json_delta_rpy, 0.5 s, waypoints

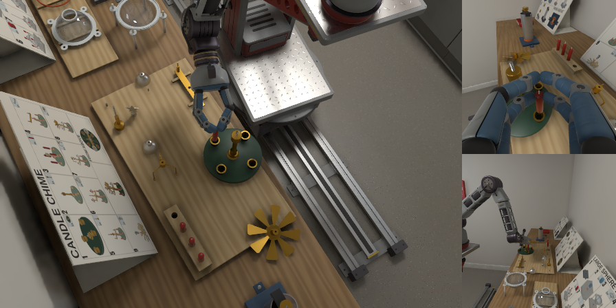R 479 -515 135, 89 -18 -41, -20 -98 1, 0, tips 18 -5 146, 18 8 146, -18 13 146, -18 -13 146. Base. Camera 928 -747 1143, -34 22 -92, 39 92 7

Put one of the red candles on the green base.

{"arm": {"position": {"x": -4.5, "y": 1.3, "z": -7.7}, "rotation": {"roll": 0.2, "pitch": 0.0, "yaw": 0.3}, "thumb": {"thumb_x": 0.0, "thumb_y": 2.9, "thumb_z": -1.3}, "index": {"index_x": 0.0, "index_y": -4.7, "index_z": -1.7}, "middle": {"middle_x": 0.0, "middle_y": -5.5, "middle_z": -1.9}, "ring": {"ring_x": 0.0, "ring_y": 5.5, "ring_z": -2.0}}, "base": {"forward": 0.1, "left": -0.4, "turn_left": 0.0}}
